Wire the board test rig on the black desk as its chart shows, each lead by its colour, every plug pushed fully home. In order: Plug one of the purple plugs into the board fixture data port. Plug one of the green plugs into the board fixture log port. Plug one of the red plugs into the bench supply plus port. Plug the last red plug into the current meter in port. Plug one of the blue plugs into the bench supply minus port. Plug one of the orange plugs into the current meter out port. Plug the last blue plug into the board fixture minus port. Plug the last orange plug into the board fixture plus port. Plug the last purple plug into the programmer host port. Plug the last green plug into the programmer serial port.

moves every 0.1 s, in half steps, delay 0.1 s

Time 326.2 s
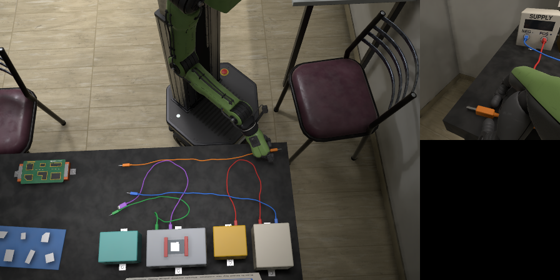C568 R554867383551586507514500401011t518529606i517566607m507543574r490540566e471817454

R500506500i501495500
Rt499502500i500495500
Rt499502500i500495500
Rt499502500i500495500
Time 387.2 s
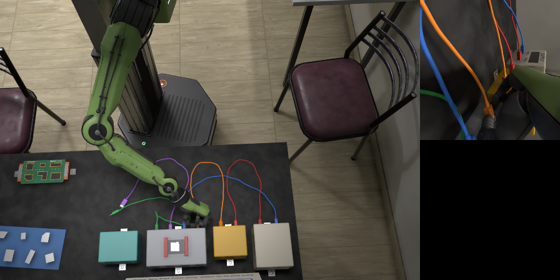C568 R484857308498568426598514510006t520532606i518561607m506546562r490543556e411776369

R493462555501486519500m500500506r500498508
R491478569501480522500i500501501m500500506
R490494574503474520500m500499505r500500504
R487504577503472518500t499501500m500499504
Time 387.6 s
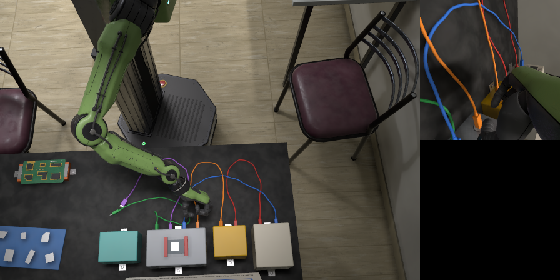C568 R483850318497568427595525520012t518528607i518565607m506545570r490540564e410762363

R486508572503474515500
R488504558504482512500
R493498538503490508500
R497498520
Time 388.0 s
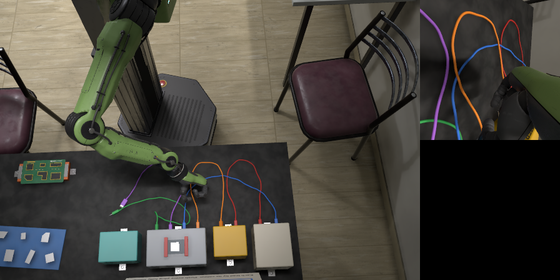C568 R481851332503569428587534536011t517529607i518566608m506544574r490540566e409756361

hold
hold
hold
B501500501
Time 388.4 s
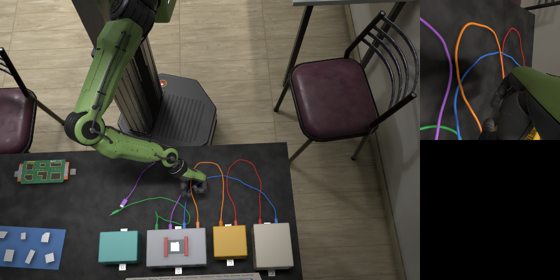C568 R481851335503570429585536538011t517529607i518566608m506544574r490540566e409755361

B506500506
B517500517
R503500500 B529501530
B541502543
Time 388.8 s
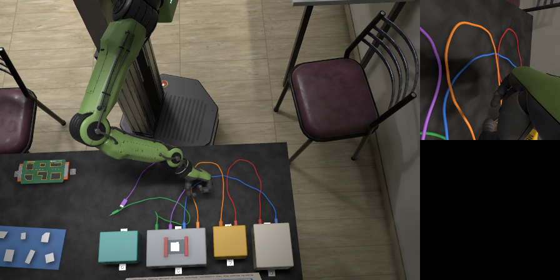C568 R488851335505570429585535540011t517529607i518566608m506544574r490540566e414755360

R508500501 B551502553
B559503559
B564504565
R501498502 B567504569
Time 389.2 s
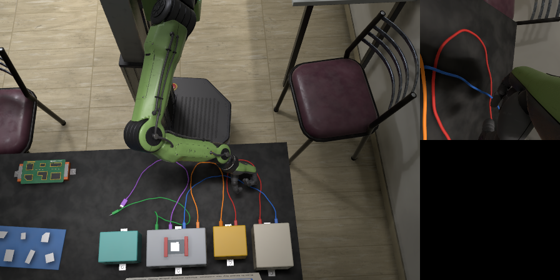C568 R533851342516570430577535553011t517529607i518566608m506544574r490540566e452754355

B568504568
B567504566
R500498503 B563504563
B556503556
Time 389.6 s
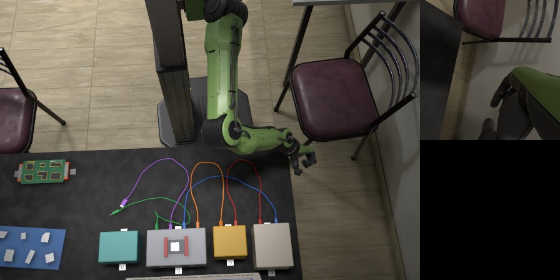C568 R592851364530570435564536568011t517529607i518566608m506544574r490540566e516754359

B547503547
R494498499 B537502536
B525501524
R496500498 B512501510
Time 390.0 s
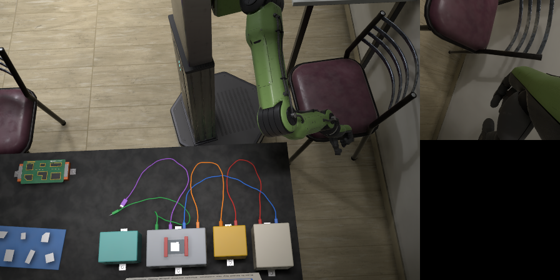C568 R619851379537570439556536575011t517529607i518566608m506544574r490540566e542754365

R495498496 B503501500
B500501491
B500501482
B500501473
